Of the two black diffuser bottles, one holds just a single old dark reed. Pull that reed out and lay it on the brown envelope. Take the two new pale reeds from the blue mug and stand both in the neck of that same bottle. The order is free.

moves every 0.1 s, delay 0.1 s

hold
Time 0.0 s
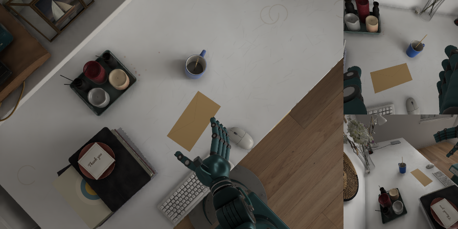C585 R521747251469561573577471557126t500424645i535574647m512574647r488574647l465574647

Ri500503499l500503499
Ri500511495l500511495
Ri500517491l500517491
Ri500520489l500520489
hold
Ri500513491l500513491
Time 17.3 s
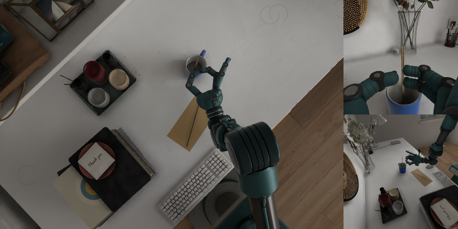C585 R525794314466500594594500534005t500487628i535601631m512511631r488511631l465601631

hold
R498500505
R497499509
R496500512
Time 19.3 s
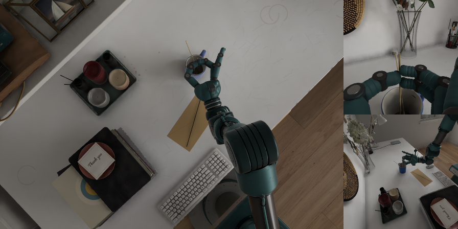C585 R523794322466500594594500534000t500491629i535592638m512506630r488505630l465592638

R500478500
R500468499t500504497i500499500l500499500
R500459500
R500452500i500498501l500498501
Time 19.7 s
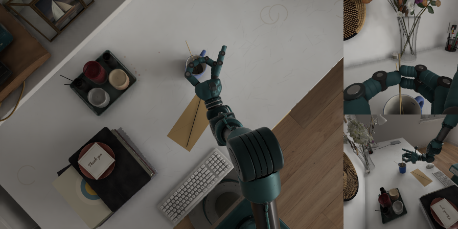C585 R523781322466500594594500534000t500491629i535591638m512506630r488505630l465591638

R497451502499499500500i500495503l500495503
R491454505499497500500i500494504l500494504
R480462510500494499500
R470472514499492499500
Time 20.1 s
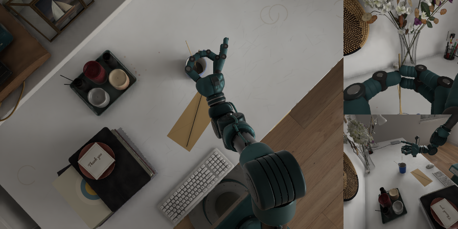C585 R519763324463501593593500537000t500491629i535586642m512506630r488505630l465586642

R461480518499489499500
R454486520499487499500
R451492519499485499500
R449494514498484499500
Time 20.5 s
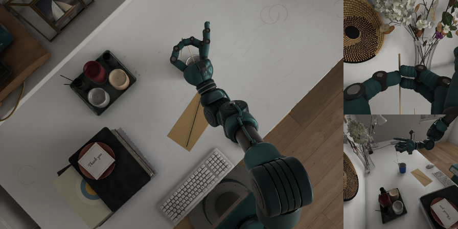C585 R504756331450503587587499550000t500491629i535585642m512506630r488505630l465585642

R449497508498483499500
R448498501498481499500
R447501497498480498500
R446500495498480498500
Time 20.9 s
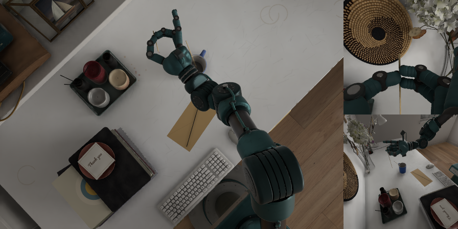C585 R482755332430506571572500570000t500491629i535585642m512506630r488505630l465585642

R447501494498481498500
R447502494498482498500
R451503493499484499500
R457504494499488499500
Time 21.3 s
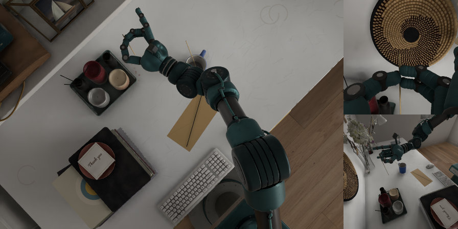C585 R459754329415510551551499586000t500491629i535585642m512506630r488505630l465585642

R466504495499492499500
R475504495r500499500
R485503496
R492502498
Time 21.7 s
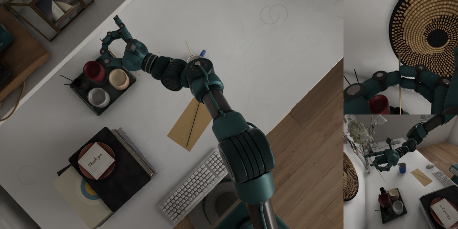C585 R446756326410511542542500591000t500491629i535585642m512506630r488506631l465585642

hold
hold
hold
R496502502500500501500
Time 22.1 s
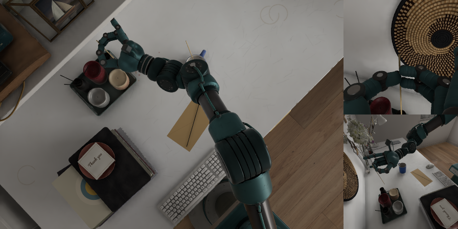C585 R445756326410511542543500590000t500491628i535585642m512506630r488506631l465585642

R491504505
R486506507
R485506507
R487509505499500501500
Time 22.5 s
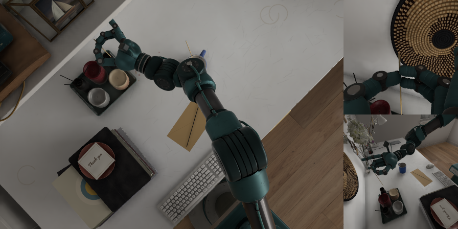C585 R441758328410510542542500591000t500491628i535585642m512506630r488506631l465585642

R492509504
R496511502
R499513501
R501515500
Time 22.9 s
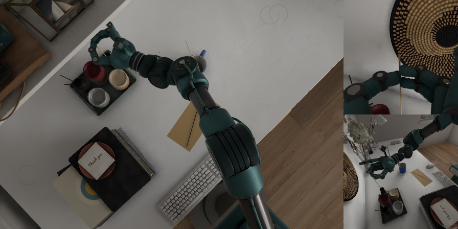C585 R438762329410510542543501591000t500491628i535585642m512506630r488506631l465585642

R502518499
R502521499
R502524499
R503529499
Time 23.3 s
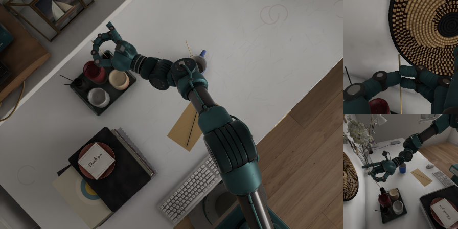C585 R439770329410510542543501590000t500491628i535585642m512506630r488506631l465585642

R503532499
R503533499
R503532498
R503528498
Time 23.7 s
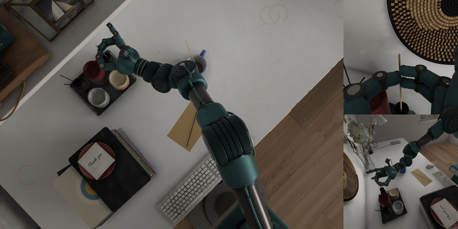C585 R440785329410510542543501590000t500491628i535585642m512506630r488506631l465585642

R502522499
R502516500
R501511500
hold
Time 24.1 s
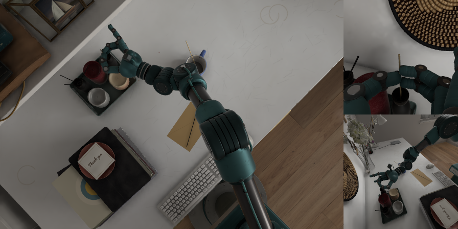C585 R441792328410510542543501590000t500491628i535585642m512506630r488506631l465585642

hold
hold
R500500500
Rt500503498m500499500
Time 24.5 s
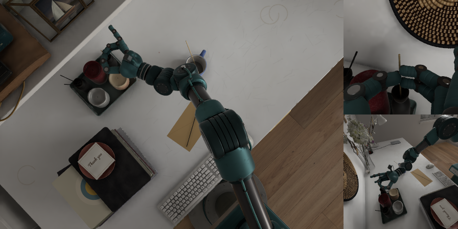C585 R441792328410510542543501590000t500491628i535585642m512506630r488506631l465585642

Rt500501499r500499500
Rt500499500m500501500r500501500
hold
Rt500498500m500502500r500502500
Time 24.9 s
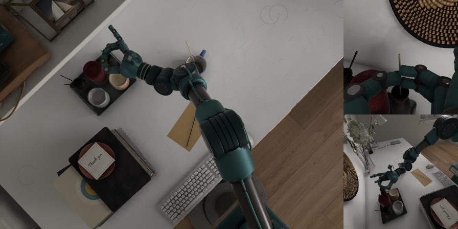C585 R441792328410510542543501590000t500491628i535585642m512506631r488506631l465585642

Rt500497500i500503498m500503500r500503500l500503498
Rt500494500i500510493m500506500r500506500l500510493
Rt500492500i500512492m500508500r500508500l500512492
Rt500494500i500512491l500512491
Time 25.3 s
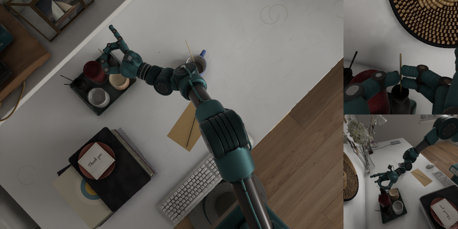C585 R441792328410510542543501590006t500487628i535592638m512511630r488511631l465592638

Ri500510492l500510492
hold
hold
R501499499i500502498l500502498
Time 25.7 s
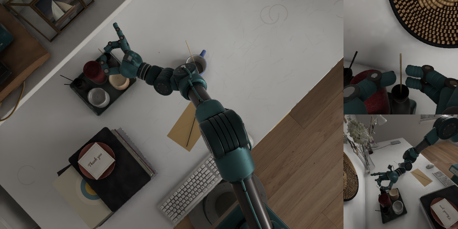C585 R441792328410510542543501590013t500483628i535601631m512515631r488515631l465601631

R508495496l500502499
R516490493500500499500i500501499
R525488490499501498500
R532488488498503497500
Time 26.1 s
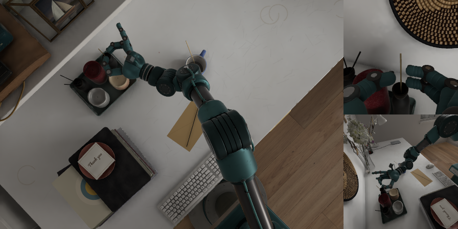C585 R445790326410511542543501590014t500483628i535602629m512515631r488515631l465603629

R539491487497507494500
R544494486496510492500
R549499486495512490500
R551502486494514488500
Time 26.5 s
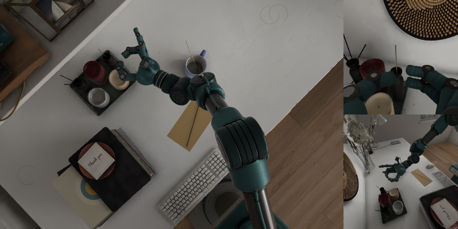C585 R462787321417520551553501585014t500483628i535602629m512515631r488515631l465603629

R551502487493515487500
R551502489493515488500
R551503494493516489500
R551504500493516489500
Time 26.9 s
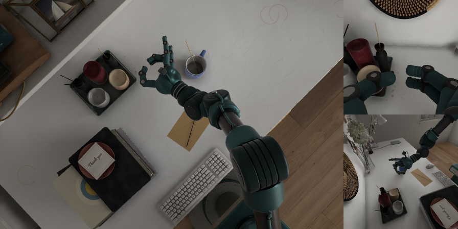C585 R484788317433538564569498572014t500483628i535602629m512515631r488515631l465603629

R549504508493516490500
R550504515493517490500
R548506519493517491500
R543507520494515492500
